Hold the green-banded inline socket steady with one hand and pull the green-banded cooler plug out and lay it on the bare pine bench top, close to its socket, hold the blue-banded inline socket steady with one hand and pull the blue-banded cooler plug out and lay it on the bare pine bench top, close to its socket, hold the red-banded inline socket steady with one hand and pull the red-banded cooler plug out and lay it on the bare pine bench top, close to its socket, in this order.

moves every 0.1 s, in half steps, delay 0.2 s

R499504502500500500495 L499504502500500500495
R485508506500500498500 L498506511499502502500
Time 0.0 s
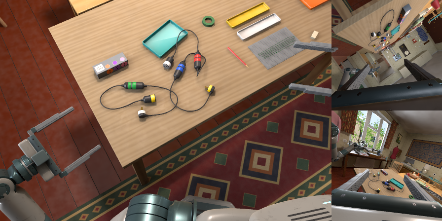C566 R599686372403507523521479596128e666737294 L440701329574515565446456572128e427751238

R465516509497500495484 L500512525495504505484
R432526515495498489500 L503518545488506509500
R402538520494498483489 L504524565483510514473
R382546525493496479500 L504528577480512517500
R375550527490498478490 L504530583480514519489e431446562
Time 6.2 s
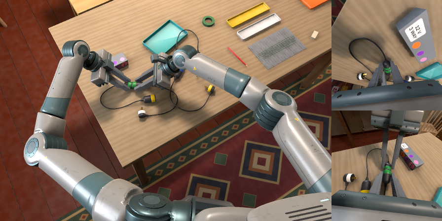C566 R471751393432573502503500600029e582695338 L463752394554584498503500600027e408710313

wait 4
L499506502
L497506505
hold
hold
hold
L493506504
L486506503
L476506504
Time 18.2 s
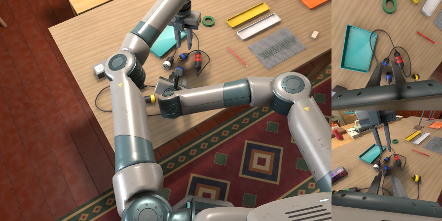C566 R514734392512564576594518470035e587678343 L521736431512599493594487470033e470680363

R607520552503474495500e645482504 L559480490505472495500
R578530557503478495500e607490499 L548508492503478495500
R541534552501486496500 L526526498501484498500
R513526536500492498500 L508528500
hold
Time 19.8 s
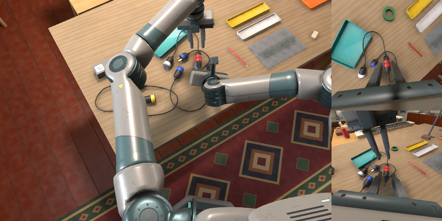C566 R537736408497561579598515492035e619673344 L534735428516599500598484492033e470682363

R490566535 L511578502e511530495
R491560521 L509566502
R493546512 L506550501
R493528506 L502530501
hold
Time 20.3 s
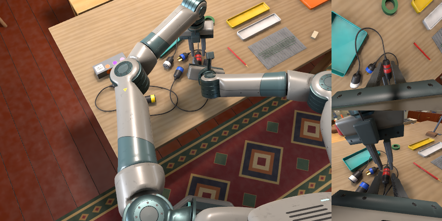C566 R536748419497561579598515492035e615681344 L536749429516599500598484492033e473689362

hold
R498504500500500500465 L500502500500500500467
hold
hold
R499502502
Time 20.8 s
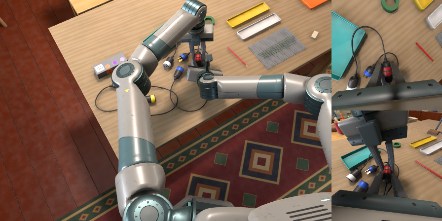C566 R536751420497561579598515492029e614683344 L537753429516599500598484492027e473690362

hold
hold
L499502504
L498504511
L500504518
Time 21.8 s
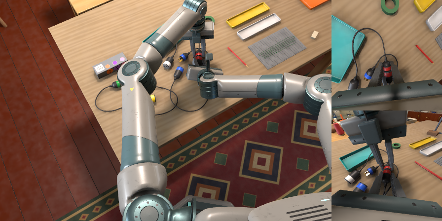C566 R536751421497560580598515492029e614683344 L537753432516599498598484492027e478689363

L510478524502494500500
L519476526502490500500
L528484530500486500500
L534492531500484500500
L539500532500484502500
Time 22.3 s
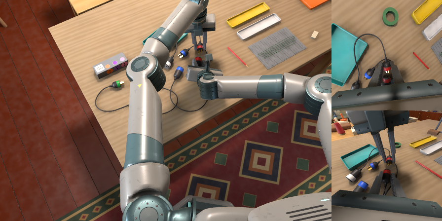C566 R536751420497561579598515492029e614683344 L539749438517599501599484495027e485685364

L539508532502484501500
L533518527502486501500
L524528521502486500500
L513532511e593486485
L505528505e565492488
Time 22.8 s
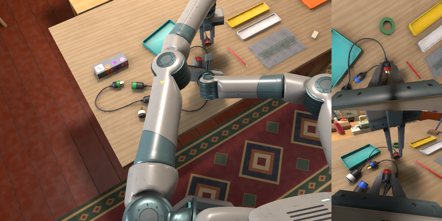C566 R536751420497561579598516492029e614683344 L547749444516599502598484506027e504680364

Le537496493
L497516497
L496506501500500502500
hold
hold
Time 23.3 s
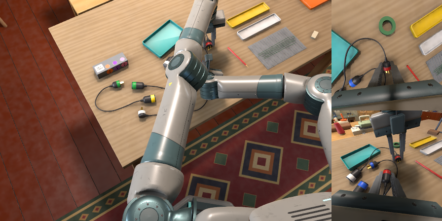C566 R536751420497561579598516492029e614683344 L549753445516599503598484509027e515679362

hold
hold
R498502500500500500510 L500504500500500500512e518486498
hold
hold
hold
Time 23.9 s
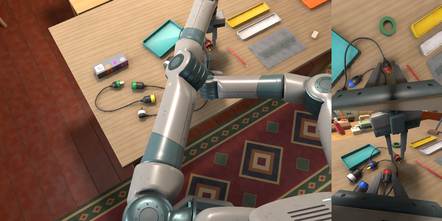C566 R536751420497561579598516492039e614683344 L548753445516599503598484509039e515679362

R498500500 L499498502
R501484496 L497482503e474512504
R505460488500500500512 L492458500500500500512e453524509
R510426473 L485426498e433522510
R510404458 L477402491
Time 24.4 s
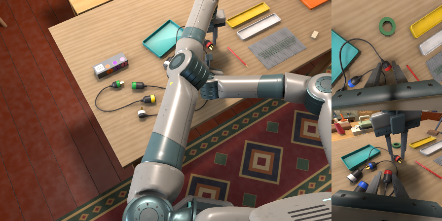C566 R536749420497561579598516492041e614682344 L549752445516599503598484509039e516678362

R511396437 L469388483
R511404425 L465390474
R507424428e527440500 L464410472
R505446443 L470436477498500499500
R500470467 L482466486
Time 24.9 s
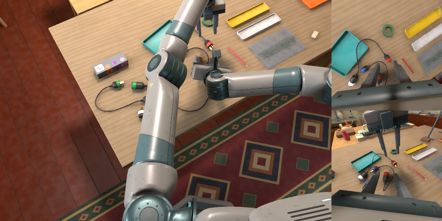C566 R538729408496560580598516492051e621671344 L543730442515599504598484509051e500681364

hold
R500500498 L498500499
hold
hold
hold
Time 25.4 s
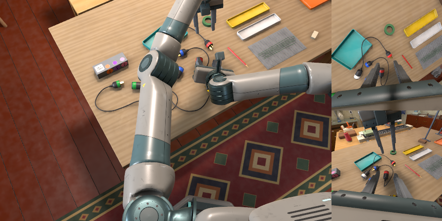C566 R539724402497561579598516492051e622665344 L541724440516599503598484509051e494681365

hold
hold
hold
hold
hold
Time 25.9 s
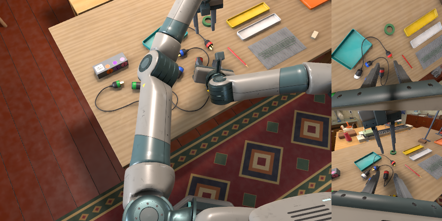C566 R539724402497561579598516492051e622665344 L541724440516599503598484509051e494681365

hold
hold
hold
hold
hold
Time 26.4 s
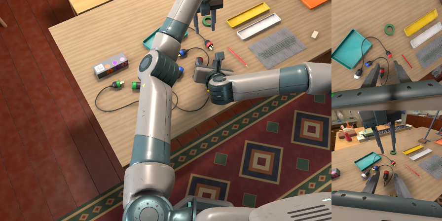C566 R539724402497561579598516492051e622665344 L541724440516599503598484509051e494681365

done
